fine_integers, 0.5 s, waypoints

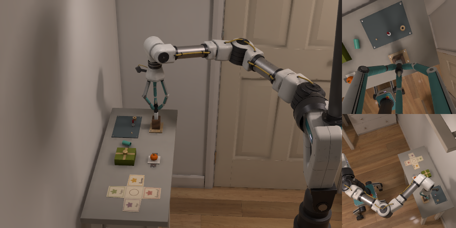R 646 -451 118, 0 0 -100, -79 -61 0, 15, tips 0 -14 199, 12 8 200, -12 7 199. Base. Camera 502 1375 1301, 3 -83 -56, -100 -4 0
64588,-45090,11799,-28162,13812,19,1484,0,-1353,19907,1169,760,19950,-1211,701,19940,0,0,0

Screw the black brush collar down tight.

64657,-45157,11747,-29676,10255,-121,1783,0,-1450,19907,1330,872,19984,-1368,828,19979,1,-9,0
